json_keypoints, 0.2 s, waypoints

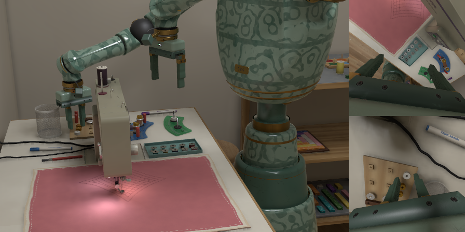R 526 -399 46, -1 1 -100, 100 -7 -1, 34. L 409 -43 252, 0 0 -100, 0 -100 0, 110. Base. Camera 1397 1222 696, -59 -74 -33, -78 63 -2
{"right": {"points": [527.5, -399.6, 166.3, 499.6, -397.1, 46.6, 553.4, -400.6, 46.1]}, "left": {"points": [409.8, -43.4, 371.8, 409.4, -108.2, 251.7, 409.5, 21.8, 251.9]}, "base": [0.0, 0.0, 0.000]}

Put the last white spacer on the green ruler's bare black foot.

{"right": {"points": [526.2, -399.8, 162.7, 498.8, -397.7, 42.9, 552.5, -401.4, 42.6]}, "base": [0.0, -0.1, 0.000]}
